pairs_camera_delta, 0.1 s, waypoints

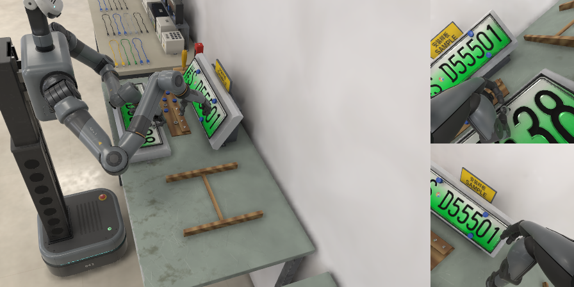R -92 -137 1501, -12 65 75, 92 -21 33, 80, tips 17 -2 124, 28 95 125, 6 95 125, -17 95 121. L -289 -84 1707, -10 73 67, -96 11 -27, 10, tips 17 -28 107, 26 -65 109, 6 -43 71, -13 -40 64. Base. Camera 1209, 9 -72 -69

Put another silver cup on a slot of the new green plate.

R: position x=+0 y=+0 z=+0 rotation rx=+0.0 ry=-0.3 rz=+0.3 grip=+1 thumb thumb_x=+0 thumb_y=+0 thumb_z=+0 index index_x=+0 index_y=+0 index_z=+0 middle middle_x=+0 middle_y=+0 middle_z=+0 ring ring_x=+0 ring_y=+0 ring_z=+0 | L: position x=+0 y=-1 z=-1 grip=+1 thumb thumb_x=+0 thumb_y=+0 thumb_z=+0 index index_x=+0 index_y=+0 index_z=+0 middle middle_x=+0 middle_y=+0 middle_z=+3 ring ring_x=+0 ring_y=+0 ring_z=+1 | base forward=+0 left=+0 turn_left=+0.0
